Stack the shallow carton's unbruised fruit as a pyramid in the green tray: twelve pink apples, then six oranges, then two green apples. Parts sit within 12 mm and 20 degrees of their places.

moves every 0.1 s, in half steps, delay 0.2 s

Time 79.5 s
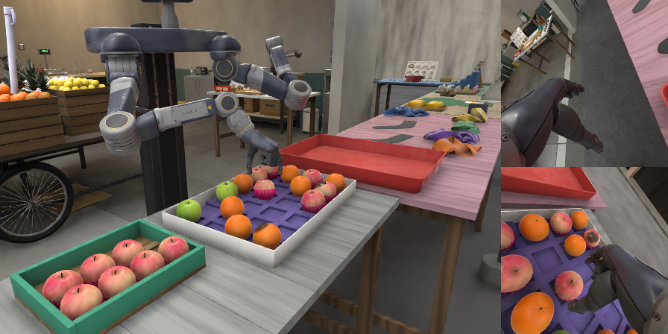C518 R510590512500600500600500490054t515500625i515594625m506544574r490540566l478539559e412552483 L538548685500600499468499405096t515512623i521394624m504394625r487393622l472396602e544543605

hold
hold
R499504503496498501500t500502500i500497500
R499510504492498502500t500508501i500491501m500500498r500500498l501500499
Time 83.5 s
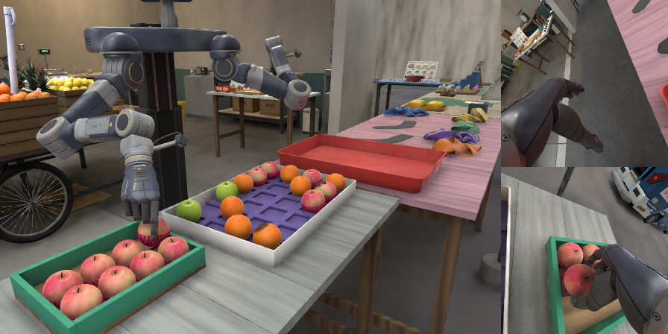C518 R444595430500600500529500404040t515510625i515586625m506545563r490542556l478541551e367557492 L538548685500600499468499405096t515512623i521394624m504394625r487393622l472396602e544543605

R501498502
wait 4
R501496502
Rt503519498r500501500
R499498503
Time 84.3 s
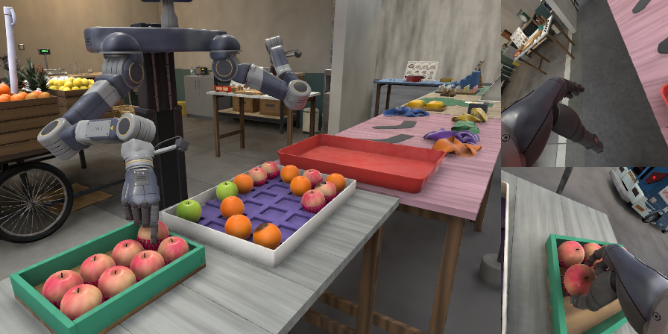C518 R444596429500600500529500404040t515510625i515586625m506545563r490542556l478541551e367558492 L538548685500600499468499405096t515512623i521394624m504394625r487393622l472396602e544543605

hold
hold
R499506503t500519498
R499514503
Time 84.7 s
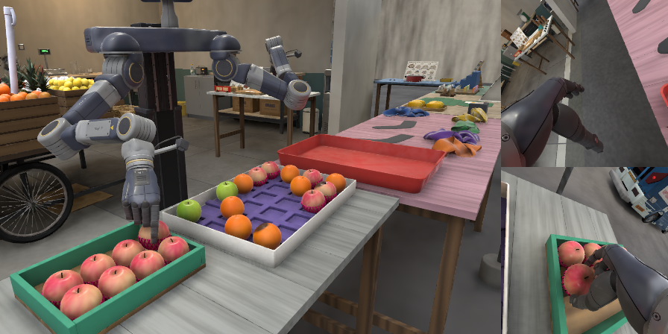C518 R444596430500600500529500404040t517510625i515585625m506545563r490543556l478541551e367558492 L538548685500600499468499405096t515512623i521394624m504394625r487393622l472396602e544543605

R499518503
R499516503t500515499i500486500
R499510503t500505500i500495500
R498504501t501499500i501501500
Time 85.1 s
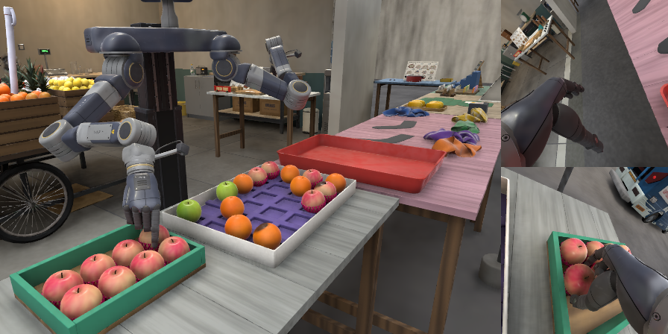C518 R444599430500600500529500404040t516510625i515586625m506545563r490543556l478541551e368559493 L538548685500600499468499405096t515512623i521394624m504394625r487393622l472396602e544543605

R498502501t501498500i501502500
R499498503t500497500i500503500
R499486503i500502500
R503470503t500495500i500504500m500500501r500500501l500500501
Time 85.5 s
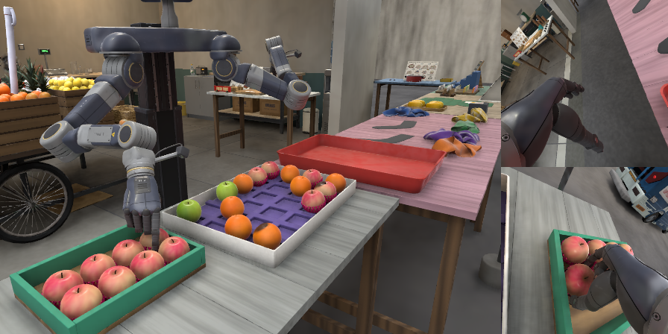C518 R444601430500600500529500404044t517508625i516588625m506545563r490543556l478541551e368560494 L538548685500600499468499405096t515512623i521394624m504394625r487393622l472396602e544543605

R516448510500494500500t500493500i500504500m500499505r500499502e504476480
R532430521500486500500t499494500m500498507r500498506l501498505e507466470
R560432537500474500500m500499507r500499504l500499503e522466465
R589448553500462500500m500500506l501497504e539472466
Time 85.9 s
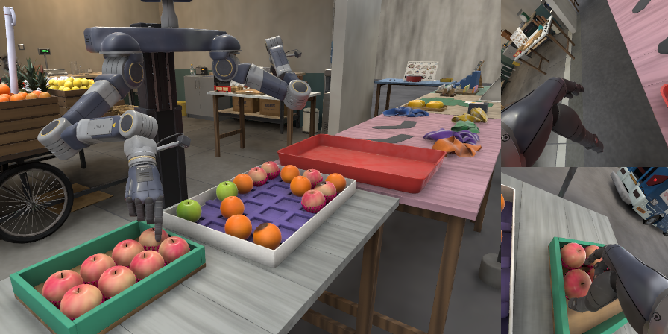C518 R446592431500600500532500405052t516502625i515593625m506544566r490542558l478541552e368558492 L538548685500600499468500405096t515512623i521394624m504394625r487393622l472396602e544543605

R605472563500454500500m500501504r500500502l501498503e549478469
R610490565502450499500l501499503e555488476
R610504565502448499500m500500502r500500502e560492478
R610508565499444498500m500500501r500500502e563492481
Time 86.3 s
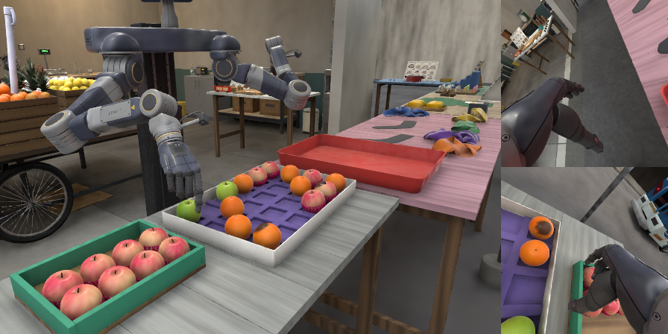C518 R466583443499600500558500419054t515500625i515593625m506543573r490541562l479538557e375551485 L538548685500600499468499405096t515512623i521394624m504394625r487393622l472396602e544543605

R610508565499442498500r500500502l500501501e568490484
R607508564499442498500e576488488
R607510564499442498500r500499501e584488492
R609510563499442498500r500499501e592488497
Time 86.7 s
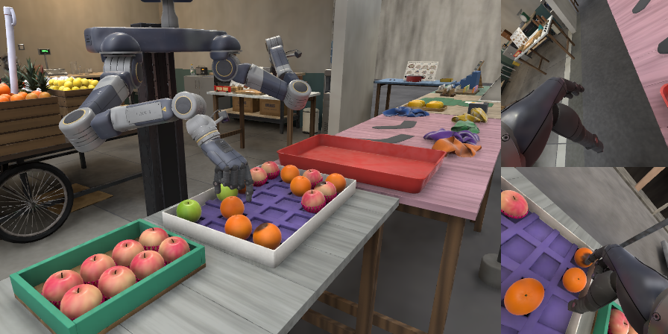C518 R491585457499600500587501450054t515500625i515593625m506544574r490541565l479539559e389549480 L538548685500600499468499405096t515512623i521394624m504394625r487393622l472396602e544543605

R609508563501444497500e601486505
R609508563501448497500e608486515
R610510565499450498500e614484526
R607510564499454498500e618482539
